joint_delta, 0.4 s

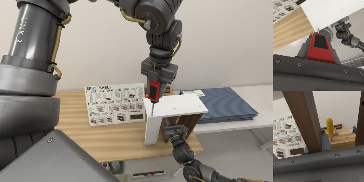R joints 51 8 -114 81 54 -24 -128, 569 104 195, 77 64 0, 64 -77 0, 15. L joints 137 22 -115 118 -65 35 3, 439 160 474, 1 0 -100, -2 -100 0, 42. Torso joints 930. Base. Head 32 42. Camera 119 44 773, 63 40 -67, 54 -84 0

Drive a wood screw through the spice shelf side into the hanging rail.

R501500501502500498499486 L486503496508507483501491 T499 B500500500
